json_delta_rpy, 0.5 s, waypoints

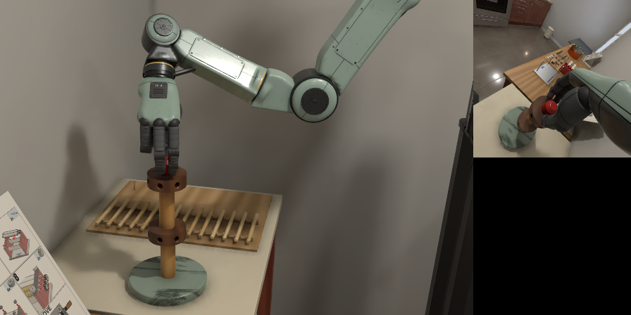R 551 200 289, 0 0 -100, -23 97 0, 40, tips 19 27 148, 31 85 150, 8 86 150, -13 48 80. Camera 246 1213 712, 15 -92 -36, -98 -17 3

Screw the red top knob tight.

{"arm": {"position": {"x": 0.6, "y": -0.1, "z": -0.4}, "rotation": {"roll": 0.0, "pitch": 0.1, "yaw": -0.6}, "grip": 0.18, "thumb": {"thumb_x": 0.1, "thumb_y": 7.6, "thumb_z": 0.1}, "index": {"index_x": 0.0, "index_y": -10.4, "index_z": 0.0}, "middle": {"middle_x": 0.0, "middle_y": -6.4, "middle_z": 0.1}, "ring": {"ring_x": 0.0, "ring_y": 0.0, "ring_z": 0.1}}}
